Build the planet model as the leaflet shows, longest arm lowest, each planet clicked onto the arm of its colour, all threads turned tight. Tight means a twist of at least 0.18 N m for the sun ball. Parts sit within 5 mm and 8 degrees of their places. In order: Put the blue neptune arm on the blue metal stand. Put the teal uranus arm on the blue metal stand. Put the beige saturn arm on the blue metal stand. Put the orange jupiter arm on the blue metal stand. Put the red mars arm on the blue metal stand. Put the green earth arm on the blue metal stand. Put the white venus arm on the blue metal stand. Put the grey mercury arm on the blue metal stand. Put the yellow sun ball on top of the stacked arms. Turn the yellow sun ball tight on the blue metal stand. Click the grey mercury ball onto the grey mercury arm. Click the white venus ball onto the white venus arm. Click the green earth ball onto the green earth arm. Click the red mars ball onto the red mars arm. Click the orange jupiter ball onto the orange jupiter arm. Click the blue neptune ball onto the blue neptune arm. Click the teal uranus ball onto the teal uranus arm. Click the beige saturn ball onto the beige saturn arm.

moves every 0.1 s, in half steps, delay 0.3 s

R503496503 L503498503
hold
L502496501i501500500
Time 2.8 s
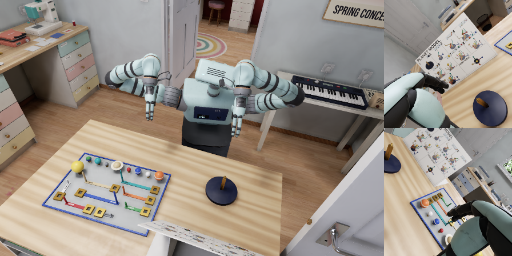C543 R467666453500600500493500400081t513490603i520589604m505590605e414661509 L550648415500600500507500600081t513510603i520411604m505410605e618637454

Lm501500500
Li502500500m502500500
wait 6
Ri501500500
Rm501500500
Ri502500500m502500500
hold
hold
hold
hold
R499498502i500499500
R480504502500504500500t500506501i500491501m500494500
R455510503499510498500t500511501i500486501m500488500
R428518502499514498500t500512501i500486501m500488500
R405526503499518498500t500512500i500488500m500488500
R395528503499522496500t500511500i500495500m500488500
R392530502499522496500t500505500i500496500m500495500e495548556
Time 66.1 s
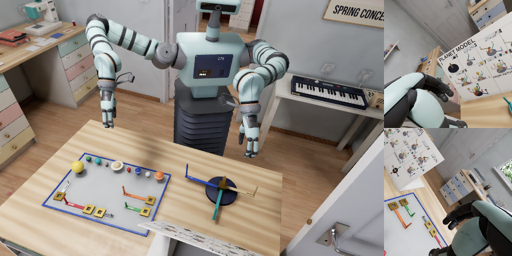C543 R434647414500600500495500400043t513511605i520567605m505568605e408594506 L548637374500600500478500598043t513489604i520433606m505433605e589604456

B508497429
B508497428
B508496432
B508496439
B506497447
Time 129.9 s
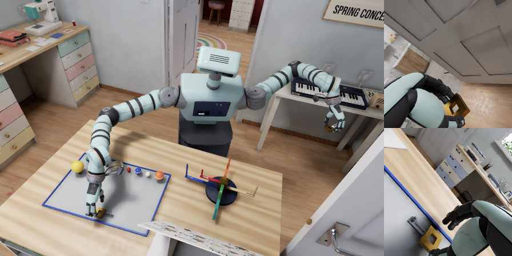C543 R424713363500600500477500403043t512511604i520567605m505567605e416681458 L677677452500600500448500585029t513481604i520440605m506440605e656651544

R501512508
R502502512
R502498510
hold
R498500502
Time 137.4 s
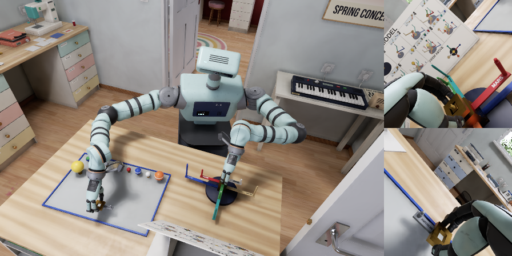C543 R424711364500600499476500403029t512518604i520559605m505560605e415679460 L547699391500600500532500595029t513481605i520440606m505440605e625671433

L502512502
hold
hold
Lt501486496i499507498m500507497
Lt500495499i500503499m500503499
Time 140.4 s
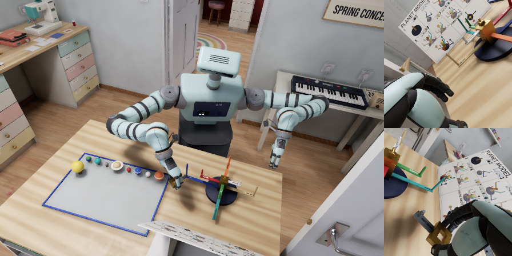C543 R498692380500600500560500420029t513518604i520559605m505560605e429677442 L603697413499600500526501597044t513489605i520433606m505432605e668663479

R618468527500460500500 L500498502
R615474529498460498500
R606490529498462498500e588510471
R591512523500468498500t501519495i499490498m500492497
R551530514500482498500
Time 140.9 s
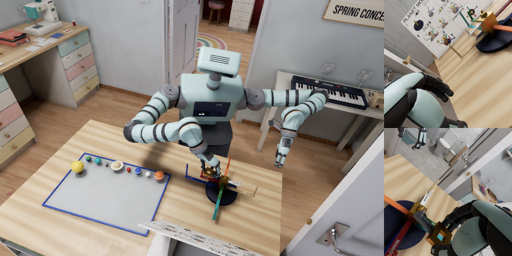C543 R532684387499600500586501450029t513518604i520559605m505560605e451673428 L608697415500600500525500597044t513489605i520433606m505432605e669659488

R513540506
R496526503
hold
hold
hold
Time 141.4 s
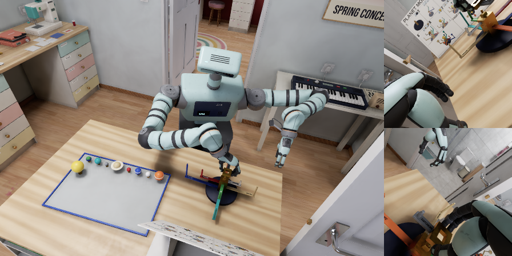C543 R548690391500600500594500467029t513518604i520559606m506560605e466678424 L608698415500600500525500597044t513489605i520433606m505432605e669659488

hold
hold
R494498501 L496498503
R494498501 L494498503
hold
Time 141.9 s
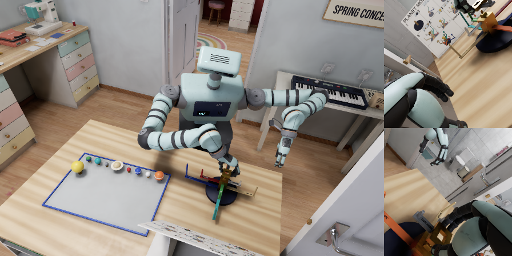C543 R548690391500600500594500467029t513518604i520559606m506560605e465679424 L608697415500600500525500597044t513489605i520433606m505432605e669659488

R496496503
hold
hold
R496508501502502500500
R494520501502502498500
R494522503502502498500
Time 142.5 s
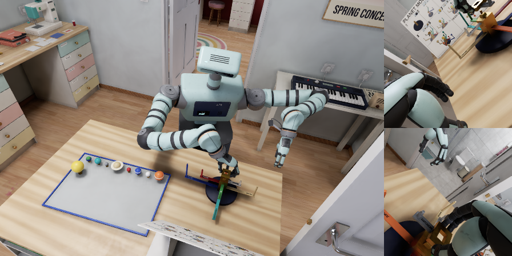C543 R547691391500600500594500467029t513518604i520559606m506560605e465679424 L608698415500600500525500597044t513489605i520433606m505432605e669659488

R496518503
R498514502
R498512502 L498496502
R498510502
R498510502
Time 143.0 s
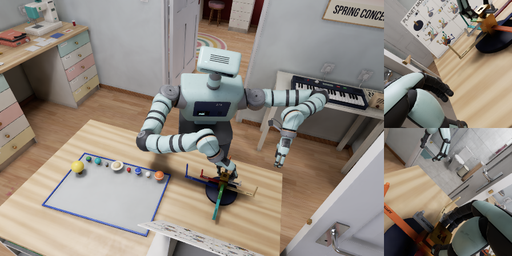C543 R546696391501600501594500466029t513518604i520559606m506560605e464683425 L608698415500600500525500597044t513489605i520433606m505432605e669659488

hold
hold
hold
R496498503t501514497i499492498m499494498
Rt500505499i500497499m500498499
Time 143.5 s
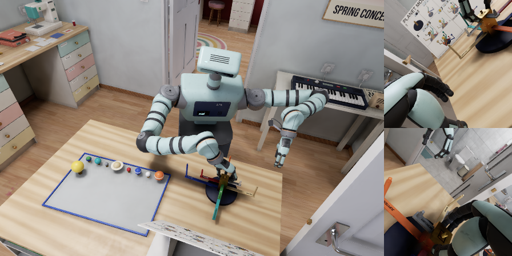C543 R547699391501600501594499466029t512518604i520560606m505560605e463685425 L608698415500600500525500597044t513489605i520433606m505432605e669659487

Rt500499500i500501500m500501500
Rt500499500i500501500
Rt500498500i500502500m500501500
Rt500498500i500502500m500502500
Rt500494500i500506500m500506500
Rt500490500i500511500m500512500
Rt500487500i500514500m500514500
Rm500510500
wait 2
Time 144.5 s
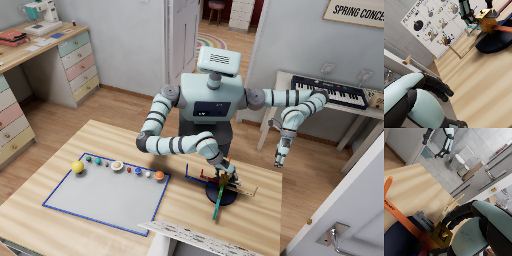C543 R546699391501600501594500466047t512510604i520569606m506570605e463685425 L608698415500600500525500597044t513489605i520433606m505432605e669659487

R498492502
R498472502
R490452502500502500500
R457452507498510500500
R421462513500518500500
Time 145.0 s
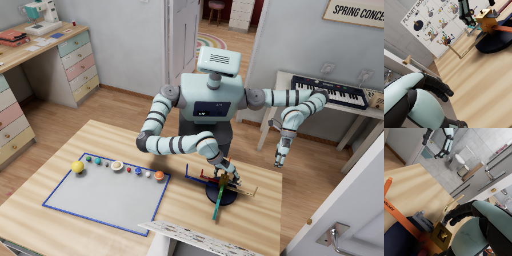C543 R546698391501600501594500466063t512502604i520577606m506577605e463685425 L608698415500600500525500597044t513489605i520433606m505432605e669659487

R395478514500522500500
R383494514500524500500e406504542
R379502516502526500500e405506553
R379504516502526502500e407500560
R379506516500526502500e410496570
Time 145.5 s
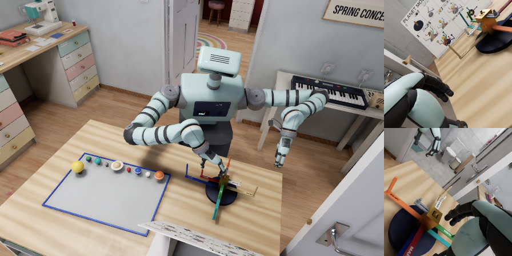C543 R528689393501600500588499453063t512502604i520577606m506577605e450678429 L608698415500600500525500597044t513489605i520433606m505432605e669659487

R379506516500528502500e418494577
R379506516502528502500
R379506516502526502500
R379506516502526502500
R379506516500528502500
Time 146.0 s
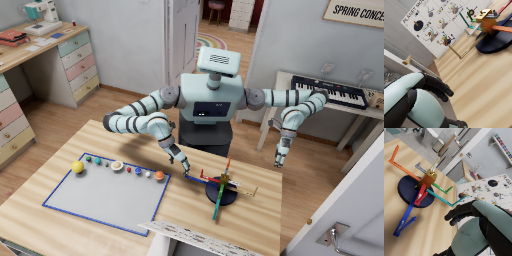C543 R496691397501600499573499432063t512502604i520577606m506577605e424678447 L608697415500600500525500597044t513489605i520433606m505432605e669659488

R377506517500528502500
R382506520502526502500e485398612
R404506518502520502500e525344597
R425502513500516502500
R429498510498518502500
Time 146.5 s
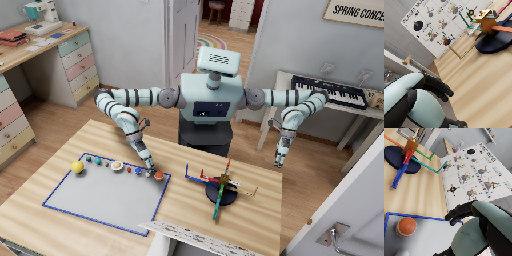C543 R459694401502600500552499414063t512502604i520577606m506577605e408660483 L607697415500600500525500597044t513489605i520433606m505432605e669659487

R415500512498520502500
R393504516500524502500
R381504518500526502500
R379504518500526502500
R381506518500526502500
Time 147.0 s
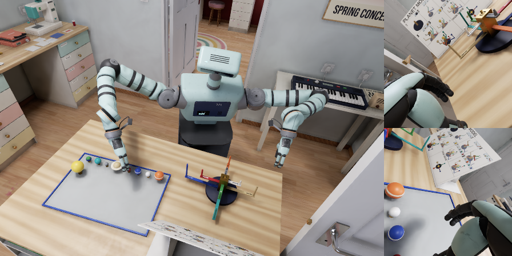C543 R439695403501600500537499407063t512502604i520577606m506577605e416639495 L608698415500600500525500597044t513489605i520433606m505432605e669659487

R383506516500528502500e491516506
R385506515502528502500
R389506517502526502500
R409504513500520502500e487522494
R437502511500514502500
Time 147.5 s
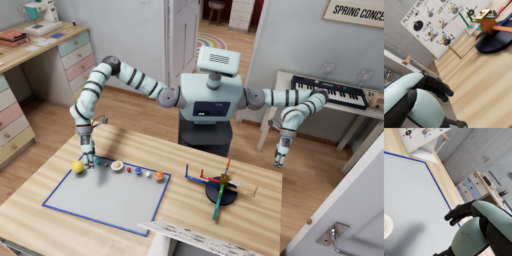C543 R406697407501600499512499401063t512502604i520577606m506577605e416638501 L608698415500600500525500597044t513489605i520433606m505432605e669659487

R465500506500508502500
R489500504
R500498502
hold
hold
